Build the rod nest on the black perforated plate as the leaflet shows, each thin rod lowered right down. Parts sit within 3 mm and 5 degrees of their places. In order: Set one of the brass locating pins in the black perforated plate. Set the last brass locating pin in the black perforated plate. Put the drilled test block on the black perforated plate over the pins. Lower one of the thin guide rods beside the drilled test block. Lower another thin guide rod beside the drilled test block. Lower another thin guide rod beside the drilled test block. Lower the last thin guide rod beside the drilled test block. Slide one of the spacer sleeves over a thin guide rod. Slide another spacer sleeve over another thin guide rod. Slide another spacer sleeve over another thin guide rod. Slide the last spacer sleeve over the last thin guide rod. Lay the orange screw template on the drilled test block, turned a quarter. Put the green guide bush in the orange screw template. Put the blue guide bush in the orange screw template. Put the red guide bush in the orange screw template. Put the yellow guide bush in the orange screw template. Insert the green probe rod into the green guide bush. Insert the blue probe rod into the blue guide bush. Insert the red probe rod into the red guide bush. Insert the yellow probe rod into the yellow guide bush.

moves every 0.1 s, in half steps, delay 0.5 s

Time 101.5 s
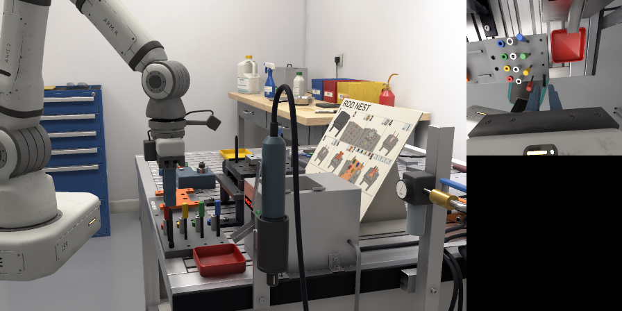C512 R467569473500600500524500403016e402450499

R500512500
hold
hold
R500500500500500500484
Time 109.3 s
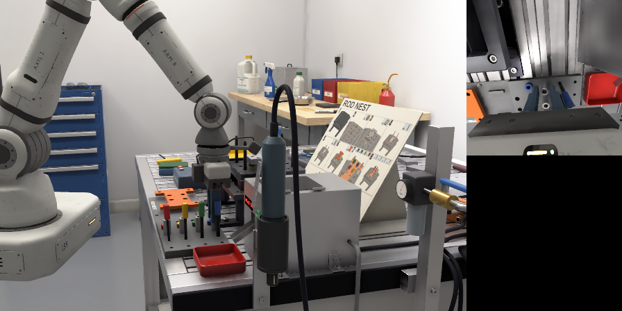C512 R488586496500600500524500403021e426458503

hold
hold
R500494500
R500470500
R502442501
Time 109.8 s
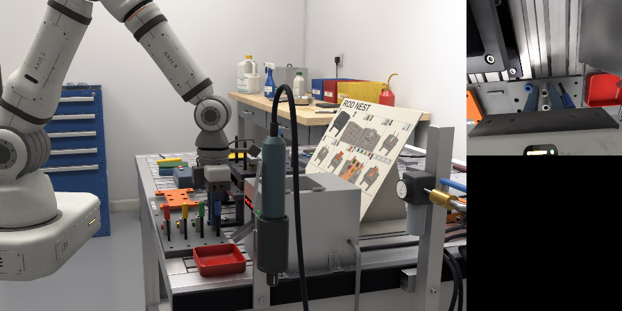C512 R488587496500600500524500403021e426459503

R506416507
R510404516
R519400528
R527406539
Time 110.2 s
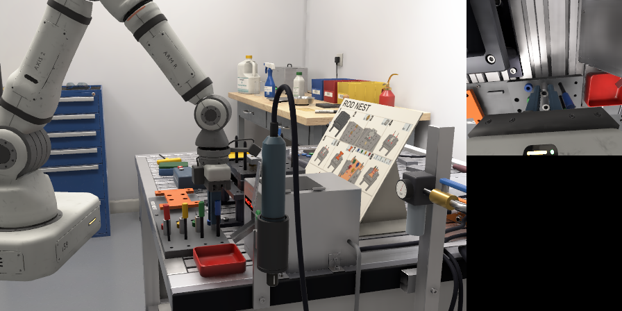C512 R488586496500600500524500403015e426459503

R536414549
R542422556
R547432563
R551440570
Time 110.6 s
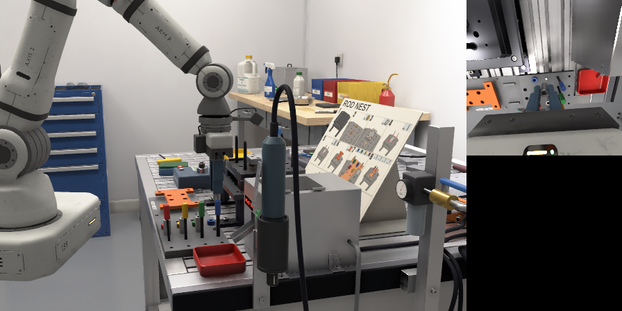C512 R489571498501600500524500403015e416454505

R554450576
R557456577
R560466581
R560474583
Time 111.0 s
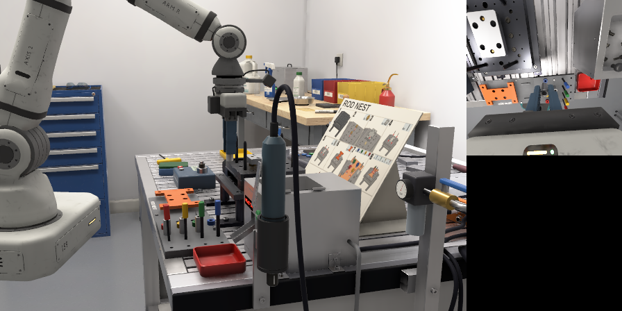C512 R497550510500600500524500403015e412453508

R561482585
R561492585
R560506583
R554520576
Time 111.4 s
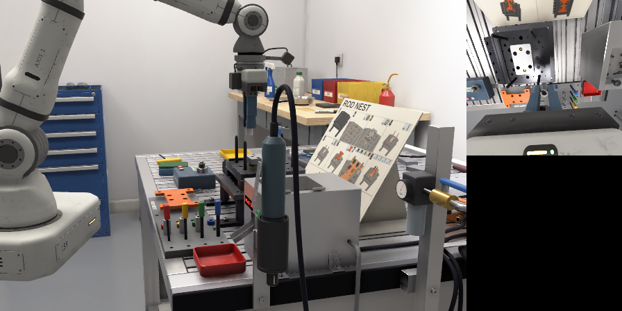C512 R509539526500600500524500403015e419456513

R539530553
R521534528
R508522508
hold
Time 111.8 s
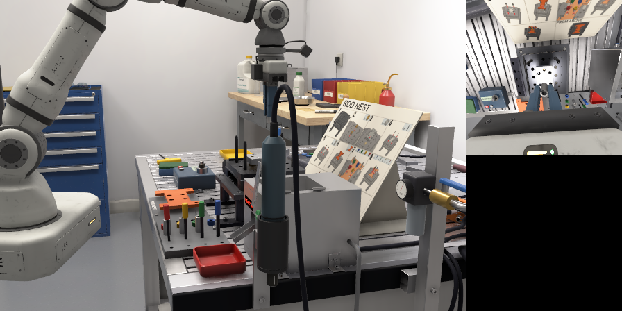C512 R521536542500600500524500403015e432463520

hold
R498498500
hold
hold
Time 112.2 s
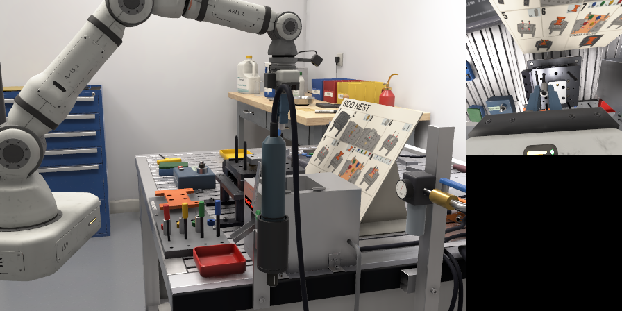C512 R530542554500600500524501403015e442471527

R500504500
R500508500
R500510500
R500510500
R500512500
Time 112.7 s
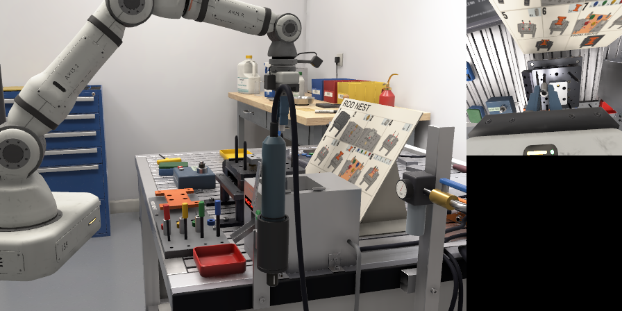C512 R530543554500600501524501403015e442471527

R500516500
R500526498
R500538500
R500544500
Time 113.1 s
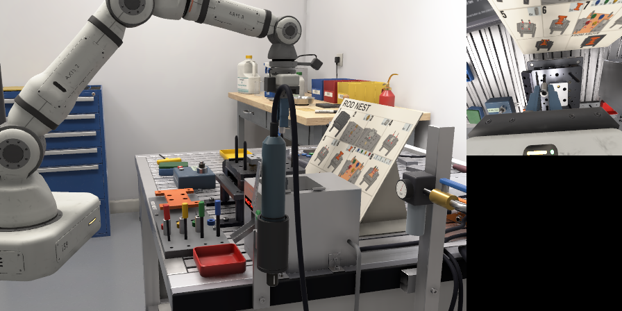C512 R530544554500600501524501403015e442471527

R498546500
R498544500
R500542500
R500530500
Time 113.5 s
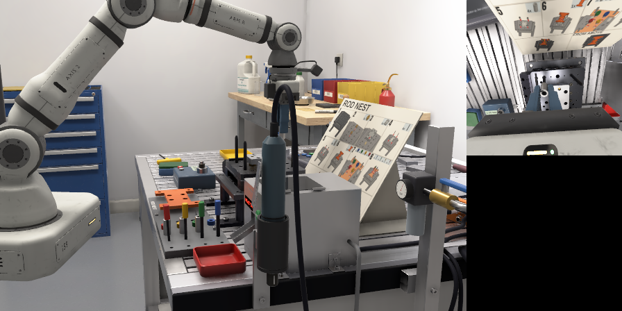C512 R530549554500600501524501403015e443472527

R500516500
hold
R500502500
hold
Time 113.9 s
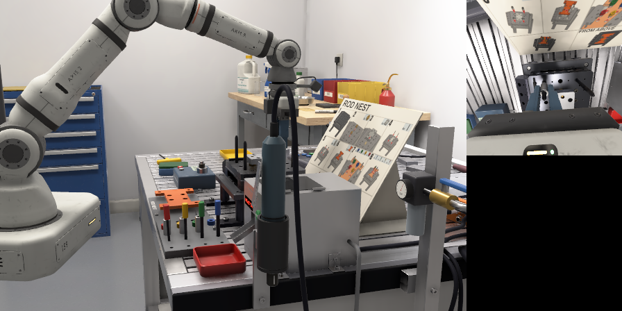C512 R530559554500600501524501403015e444473527

hold
R500502500500500500510
R500502500500500500506
hold
hold
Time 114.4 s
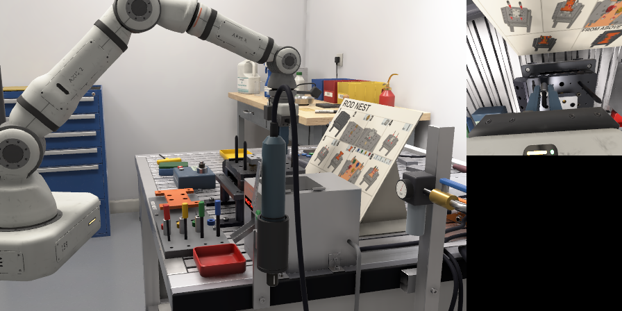C512 R530562554500600501524501403015e445474528

hold
hold
R500484500
R500456500
R497428497
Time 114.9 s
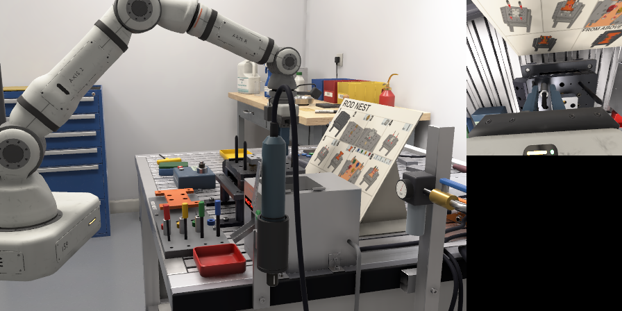C512 R530562554500600501524501403021e446474528

R492410492
R480408476
R461424456
R444452435
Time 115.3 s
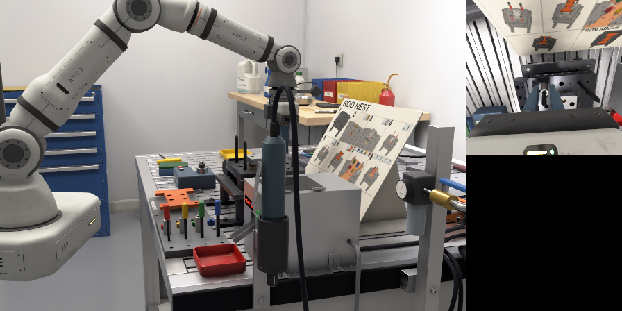C512 R530561554500600501524501403021e445474528

R435480425
R434504419
R432518419
R433528421
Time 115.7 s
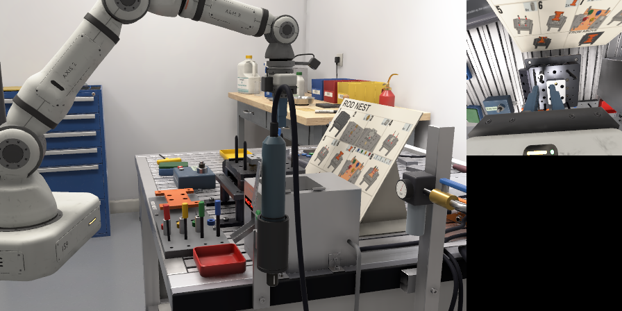C512 R527542550500600501524501403021e440469525

R435538425
R438544426
R440550428
R441554430
